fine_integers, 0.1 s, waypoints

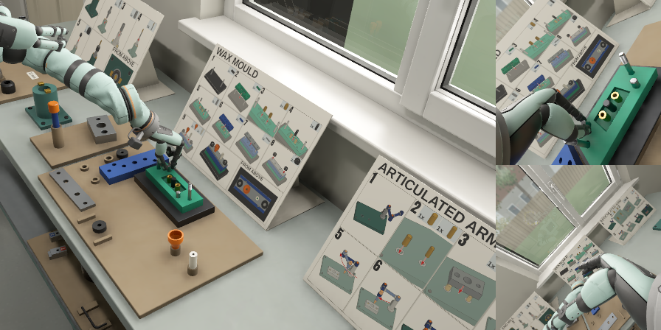R 352 100 502, 20 96 -17, 88 -26 -40, 81, tips 13 -10 103, 18 89 104, 3 90 105. L 600 275 67, 1 0 -100, -99 -12 -1, 2, tips 13 -26 105, 14 -45 106, 6 -37 56. Camera 419 -736 827, 28 76 -59, 95 -29 9
35209,10023,50153,-16493,-8473,-9774,8060,1259,-1033,10330,1784,8897,10429,338,8961,10529,60018,27493,6709,-23460,20738,-130,168,1250,-2642,10456,1371,-4452,10576,574,-3688,5579

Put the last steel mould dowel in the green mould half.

35203,10037,50152,-16483,-8477,-9788,8060,1258,-1031,10331,1785,8896,10429,337,8961,10529,60018,27506,6818,-23553,20831,26,297,1350,-2542,10456,1372,-4653,10676,571,-3689,5614
